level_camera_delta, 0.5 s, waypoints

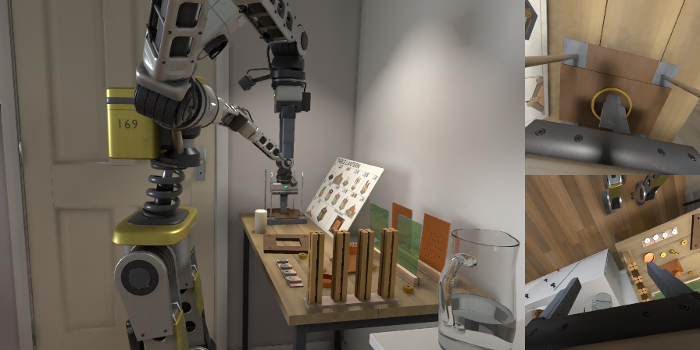R 48 56 751, 0 100 0, 0 0 100, 110. L 97 376 1549, 0 100 -1, -98 0 -18, 0. Base. Camera 1199, 0 14 99, 100 -2 0

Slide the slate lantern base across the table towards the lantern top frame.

R500500500 L501501491500500500500 B500500500
